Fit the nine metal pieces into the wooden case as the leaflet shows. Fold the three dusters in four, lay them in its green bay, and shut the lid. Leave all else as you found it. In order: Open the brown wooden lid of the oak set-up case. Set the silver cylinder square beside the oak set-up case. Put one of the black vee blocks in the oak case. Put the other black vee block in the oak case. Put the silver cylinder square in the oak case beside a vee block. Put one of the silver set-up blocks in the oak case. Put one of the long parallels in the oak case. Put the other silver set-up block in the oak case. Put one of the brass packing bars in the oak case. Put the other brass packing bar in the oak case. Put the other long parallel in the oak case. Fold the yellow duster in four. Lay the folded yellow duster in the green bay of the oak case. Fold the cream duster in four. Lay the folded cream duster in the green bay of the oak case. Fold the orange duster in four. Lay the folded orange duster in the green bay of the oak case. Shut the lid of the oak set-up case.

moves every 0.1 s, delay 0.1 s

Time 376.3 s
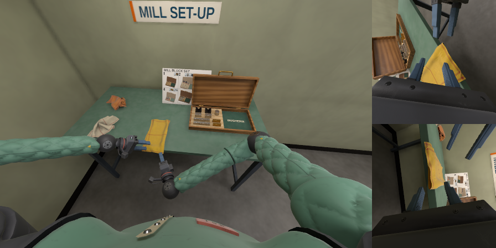C547 R462680347463517591494401516050e594630338 L443663355576557533446582481044e313567276 E503547

L491501490505483489500
L489501491504483491500
L487500491504483492500
L485500491504484493500
L483500491504485495500
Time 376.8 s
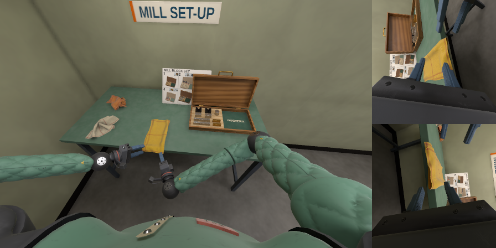C547 R462680347463517591494401516050e594630338 L436665351570540559469592475044e310568267 E503547

L482500491503487496500
L483500492503488497500
L484500493502489497500
L487500494502491498500
L490499494502493499500
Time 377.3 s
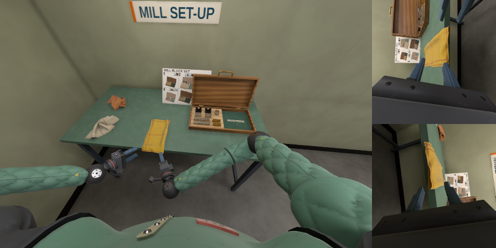C547 R462680348463517591494401516050e594630338 L427665347558532575481595474044e309568261 E503547

L494499496501496500500
L497498497500498500500
L500498498500499500500
hold
hold
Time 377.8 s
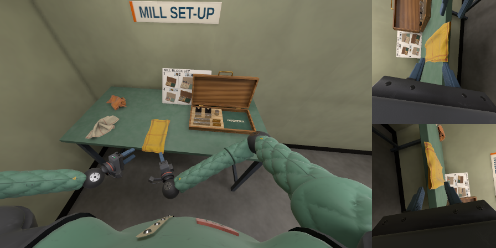C547 R462680348463517591494401516050e594630338 L424665346554531578482595474044e309567260 E503547

L501499500
L502502501501500499500
L502505501502500499500e503505513
L503509503503500498500
L504512505504500498500
L505518505504500497500
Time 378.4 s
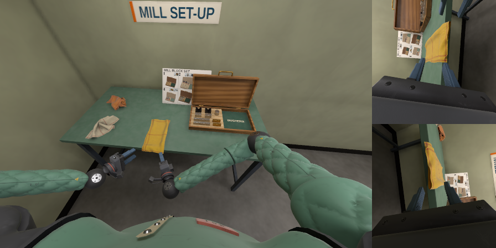C547 R462680348463517591494401516050e594630338 L424668347554528579484596477044e310569263 E503547

L505519506505500497500
L505518506505500497500
L504515505504499498500
L503510504503499498500
L503507502
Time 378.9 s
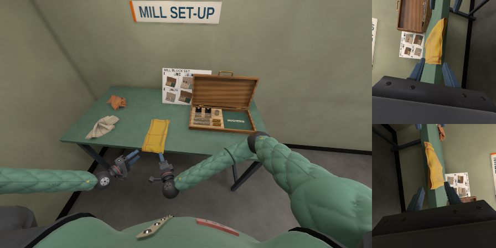C547 R462680347463517591494401516050e594630338 L426677350555519581489598484044e313578273 E503547

L502503501
L502500499501500500500
hold
hold
L501498500500500500503
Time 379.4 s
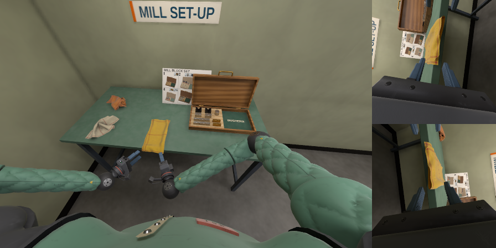C547 R462679347463517591494401516050e594630338 L427680351555517582491599486044e314580275 E503547

R500499501 L502499501
R499500503500500500503 L504500502500500500506
R499500504 L505500502
R499501504 L506500502
R499500504 L506500502
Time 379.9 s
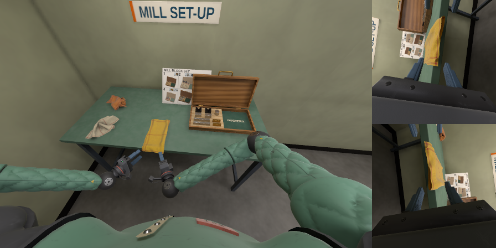C547 R461680349463517591494402516053e594630338 L428680352555517582491599486050e315581277 E503547

R498500503 L506500503500500501504
R498500503 L505499503
R499500504500500500503 L505499503
R499500504e496496504 L505500502
R499500504 L506500503
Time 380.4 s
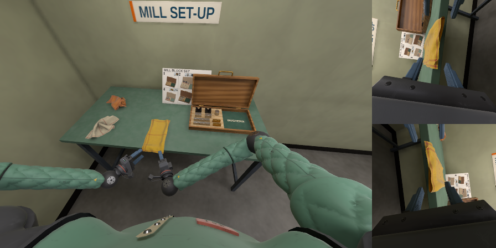C547 R460681351463517591494402516056e593630338 L430681354555517582490598486054e316582279 E503547

R499500504 L506500503
R500500504 L505500503499500500503
R499499504 L505499503
R499499504 L505499503
R499499504 L505499503
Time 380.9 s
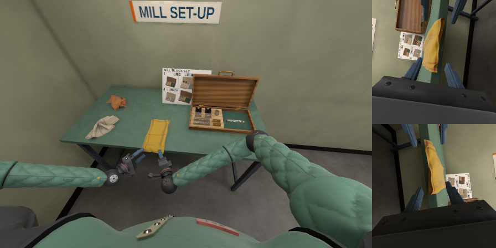C547 R459681353463517591494402516056e592629339 L433681356555518582490598485057e317584281 E503547

R499499504 L505499503
R498499504 L505499503e504502509
R499499504 L505499504e504502509
R499499504 L504499504e503502507
R499499504 L504498504e503502507
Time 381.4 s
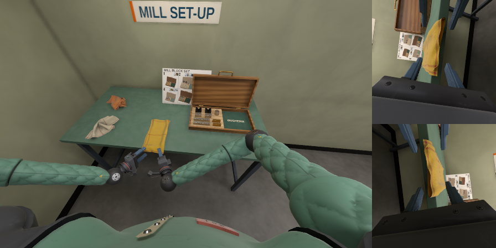C547 R458682356463517591494402516056e591629340 L435682358555518582490598485057e318585284 E503547

R499499503 L504498504
R499499503 L505498504
R499498504 L505499504
R499498503
L502498501
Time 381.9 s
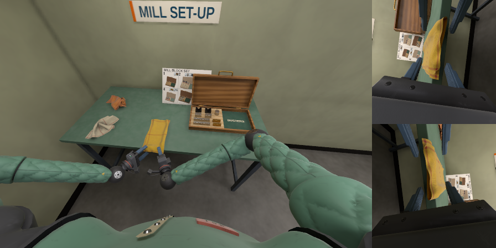C547 R457682359463517591494402516056e591628340 L436682361555518582490598485057e319586286 E503547

hold
hold
R501499499500500500488 L501499499500500500487
R501499499 L501499498501500500500
R501498498500499500477 L501499498501500500476
hold
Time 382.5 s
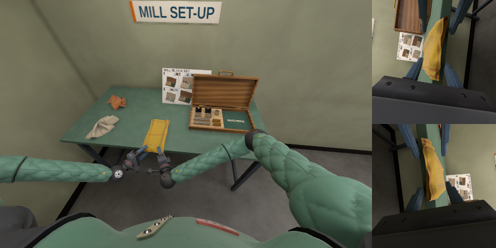C547 R457682359463518591493402516055e591628340 L437682361555518582490598485044e320586286 E503547

R501498498500500500489 L501498498500500500490
R501499497 L501498497
R500499497500500500491 L501498497500500500491
hold
R501498498500500500493 L501499498501500500493
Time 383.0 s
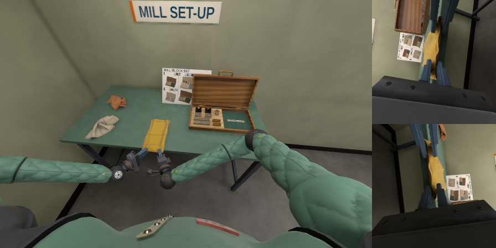C547 R457682358463518591493402516014e591628340 L437682360555517582490598485014e320586286 E503547

Re497497502
R501499499500500500504 L501499498500500501504
hold
L501498499500500500500
hold
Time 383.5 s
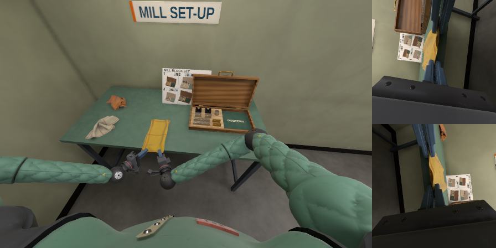C547 R457682358463518591493402517007e591628340 L437682360555517582490598486007e320586286 E503547

R501498498501500500495 L501498499500500500495
hold
hold
hold
hold
